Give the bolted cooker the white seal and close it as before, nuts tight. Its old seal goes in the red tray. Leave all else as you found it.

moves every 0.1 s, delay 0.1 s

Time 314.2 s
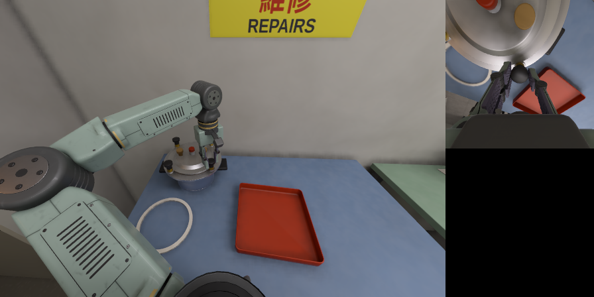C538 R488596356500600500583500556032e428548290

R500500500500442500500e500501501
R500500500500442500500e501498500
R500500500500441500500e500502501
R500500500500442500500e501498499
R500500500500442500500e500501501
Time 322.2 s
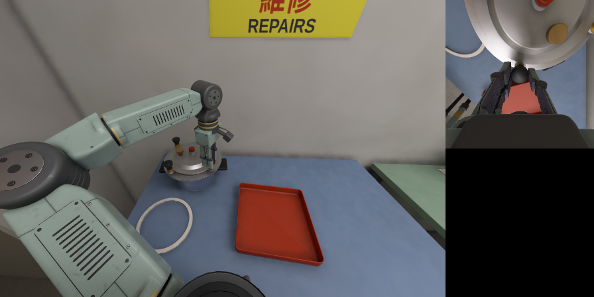C538 R488596356500600500535500594032e428547290

R500500500500441500500e501498500
R500500500500441500500e500502501
R500500500500441500500e501497499
R500500500500441500500e500501501
R500500500500441500500e501497499
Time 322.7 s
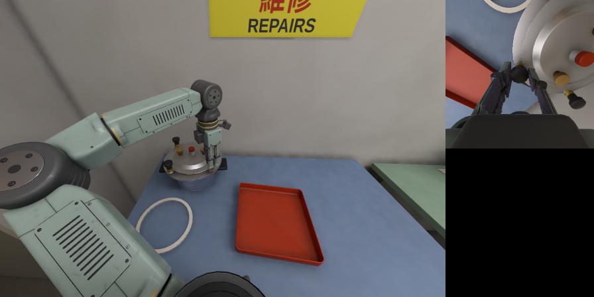C538 R488595356500600500437500577032e428546289

R500500500500441500500e500502501
R500500500500441500500e500502502
R500500500500441500500e499503502
R500500500500441500500e500501501
R500500501500440500500e501500501
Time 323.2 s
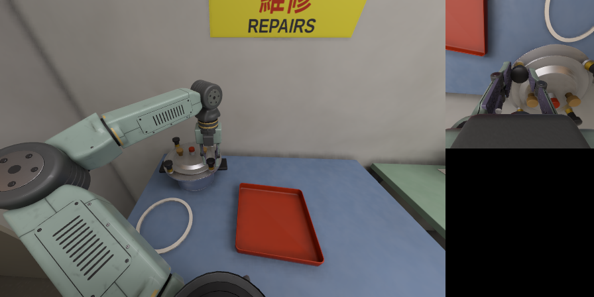C538 R488596356500600500401500485032e428547290

R500500501500440500500e501498500
R500500501500442500500e501499500
R500500501500442500500e501499500
R500500501500441500500e500500500
R500500501500442500500
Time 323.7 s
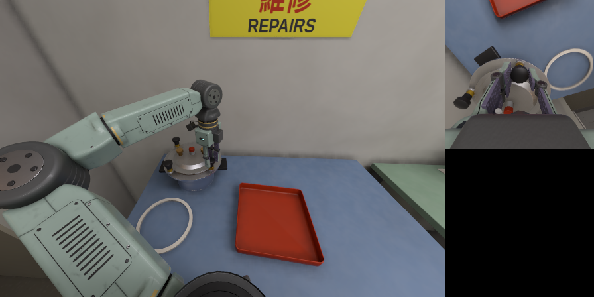C538 R488595356500600500464500407032e428546290

R500500501500441500500e503490496
R500500501500454500500e500499500
R499500501500476500500
hold
hold
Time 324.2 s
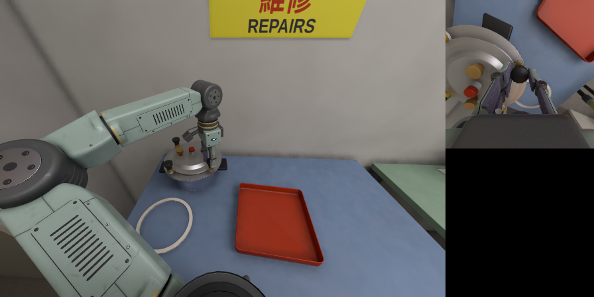C538 R488596356500600500545500411032e429545289

hold
R500498500
R500496500
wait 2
R499496500500500500510
R499496500500500500509
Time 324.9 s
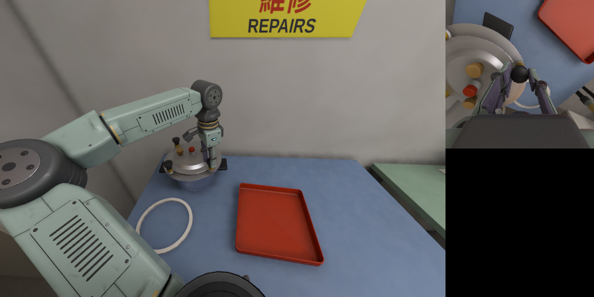C538 R488596356500600500546500411032e429544289

hold
hold
R501501500500513500500
R501500500500535500500e497516508
R500500500500552500500
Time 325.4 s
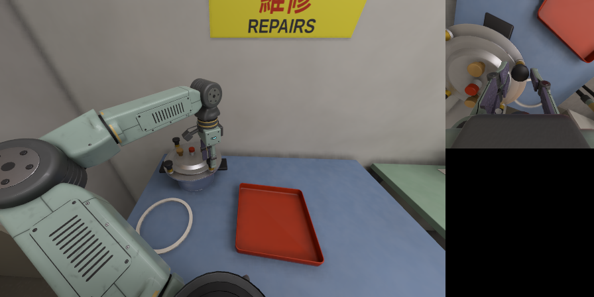C538 R488595356500600500541500409041e429545289

R500501501500558500500
R500501500500558500500
R500501500500559500500e499510504
R499501500500559501500
R500500500500558501500e500502501
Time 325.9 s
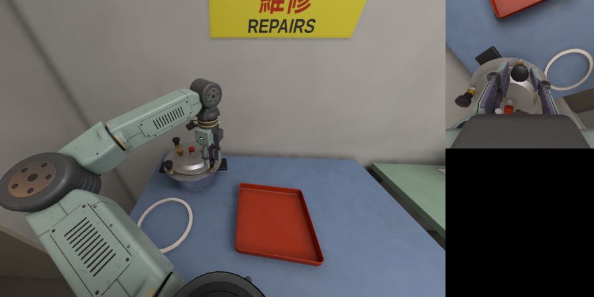C538 R488595356501600500446500416041e427554293

R501500500500559500500e500499500
R500500500500559500500e500497499
R500500500500558500500e500499499
R500501500500559500500e499505501
R500500500500558500500e501498500
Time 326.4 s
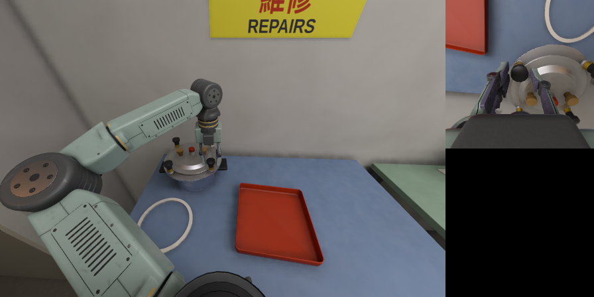C538 R488595356500600500400500504041e427554293

R500500500500559500500e500500500
R500500500500558500500e500496498
R500501500499558500500
R500500500500558500500e500499500
R500501500500558500500e500501500
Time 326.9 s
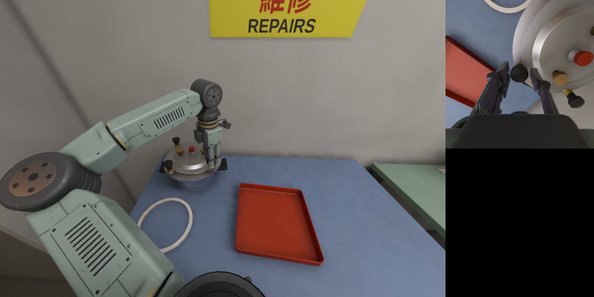C538 R488595356500600500454500589041e427555293

R500500500500558500500e500495497
R501501500500560500500e500501500
R500500500500558500500e500500500
R500500500500558500500e500500500
R500500500500558500500
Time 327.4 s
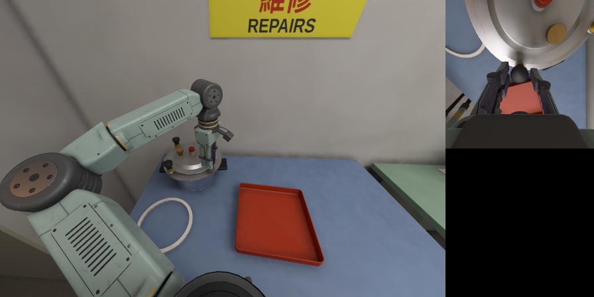C538 R488595356500600500553500585041e427554293

R500501500499560500500e500500500
R500501500499560500500e500500500
R499500500500559500500e501494498
R500500500500558500500
R500500500500559500500e499510504
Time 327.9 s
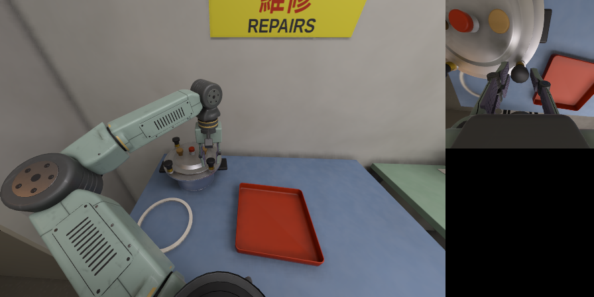C538 R488595356500600500600500497041e427555293

R501501500500547500500
R500500500500524500500
hold
hold
R500500500500499500482
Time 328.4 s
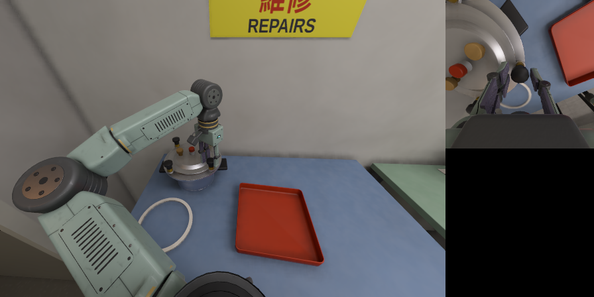C538 R488595356500600500579500438041e427558295

hold
R500500500500500500500
hold
hold
hold
